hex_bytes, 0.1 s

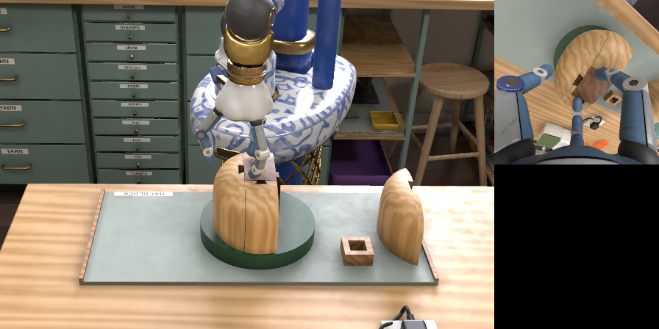R 5 633 1039, -4 100 1, 100 4 3, 69, tips 0 -49 147, 34 21 146, -33 21 146. Camera 794, 1 53 85, 100 -3 0

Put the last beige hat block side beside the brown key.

8009047E280080080057F800811801800800800800800800
